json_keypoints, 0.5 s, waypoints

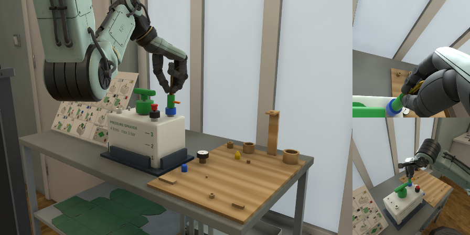R 211 487 243, 4 8 -100, 89 44 7, 0, tips 21 47 147, 31 65 150, 8 62 149, -14 51 67. Base. Camera 301 -458 385, -7 97 -24, 100 7 -1
{"arm": {"points": [206.7, 476.7, 362.4, 202.4, 482.3, 242.2, 220.3, 491.2, 243.6], "thumb": [20.6, 46.7, 147.5], "index": [31.3, 65.3, 149.7], "middle": [8.4, 62.2, 148.9], "ring": [-13.5, 51.5, 67.3]}, "base": [0.0, 0.0, 0.000]}

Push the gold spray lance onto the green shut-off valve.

{"arm": {"points": [206.4, 478.5, 360.6, 201.2, 482.7, 240.4, 219.1, 491.6, 241.6], "thumb": [21.2, 67.7, 139.0], "index": [27.8, 53.2, 144.8], "middle": [7.4, 51.9, 143.9], "ring": [-13.5, 51.5, 67.5]}, "base": [0.0, 0.0, 0.001]}
